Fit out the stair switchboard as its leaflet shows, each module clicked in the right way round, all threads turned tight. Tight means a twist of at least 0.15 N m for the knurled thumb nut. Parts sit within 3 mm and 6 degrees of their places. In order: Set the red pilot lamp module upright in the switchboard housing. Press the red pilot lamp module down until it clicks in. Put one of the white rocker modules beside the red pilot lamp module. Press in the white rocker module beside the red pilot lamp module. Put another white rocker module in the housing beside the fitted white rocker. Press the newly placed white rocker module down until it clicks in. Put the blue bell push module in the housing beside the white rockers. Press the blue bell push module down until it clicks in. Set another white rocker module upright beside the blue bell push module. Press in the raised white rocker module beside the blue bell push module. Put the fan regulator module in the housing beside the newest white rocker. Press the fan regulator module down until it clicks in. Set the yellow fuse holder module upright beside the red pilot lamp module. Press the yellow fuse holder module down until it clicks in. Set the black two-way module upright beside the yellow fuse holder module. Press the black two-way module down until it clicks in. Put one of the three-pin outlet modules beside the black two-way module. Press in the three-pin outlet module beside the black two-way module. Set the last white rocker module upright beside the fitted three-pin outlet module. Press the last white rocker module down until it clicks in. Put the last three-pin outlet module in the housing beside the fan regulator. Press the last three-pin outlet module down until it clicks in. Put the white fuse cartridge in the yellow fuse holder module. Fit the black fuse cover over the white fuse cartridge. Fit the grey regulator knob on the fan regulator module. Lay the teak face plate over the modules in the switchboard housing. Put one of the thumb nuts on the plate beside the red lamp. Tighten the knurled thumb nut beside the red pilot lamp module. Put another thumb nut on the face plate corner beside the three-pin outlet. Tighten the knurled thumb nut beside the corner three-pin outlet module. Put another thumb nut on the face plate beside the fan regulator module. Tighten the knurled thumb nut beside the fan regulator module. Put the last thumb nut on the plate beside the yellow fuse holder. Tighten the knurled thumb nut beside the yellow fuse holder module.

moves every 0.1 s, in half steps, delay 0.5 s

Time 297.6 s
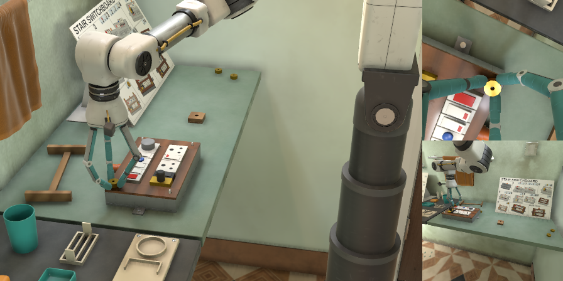C530 R447683528500600500405500532016t500486698i513504698m488511699e512600593

R499498502t500514496m520487491
Rt500510497i483496494m515491494
R499496502t500503499i493500498m505497498
Rt500499500i500501500m499500500
Rt500499500i500501500
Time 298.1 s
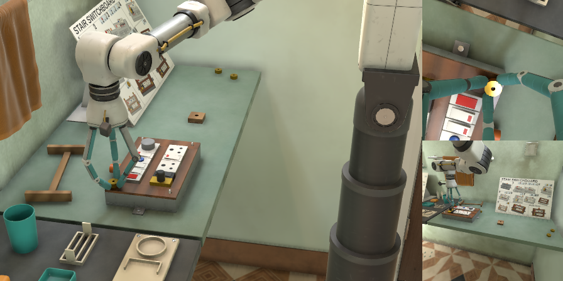C530 R447683528500600500408500540016t500487698i513505699m484502698e512601593

Rt500499500i501502500m497501500
Rt500499499i501502500m497501500
Rt500499499m496502500
Rt500499499
R501498496500494500500
R501498496500462500500
R501498496500424500500m500499500
